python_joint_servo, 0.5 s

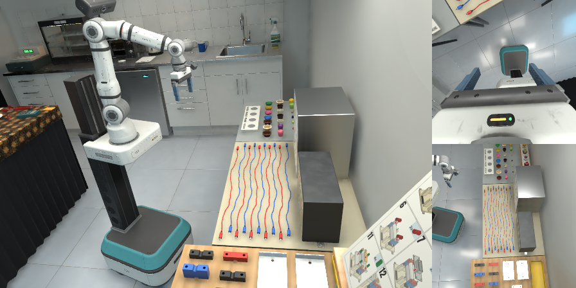R joints -22 -3 116 0 67 22, 406 137 388, 0 0 -100, 0 -100 0, 110. Torso joints 552. Base. Camera 1266 -1059 909, -45 75 -49, 88 46 -11
arm.servo_j([-0.377, -0.049, 2.028, 0.000, 1.162, 0.377])
arm.gripper.move(0.110)
torso.move(0.552)
base.move(0.000, 0.000, 0.000)

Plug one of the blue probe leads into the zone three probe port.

arm.servo_j([-0.377, -0.048, 2.027, 0.000, 1.162, 0.377])
base.move(0.079, 0.000, 0.000)
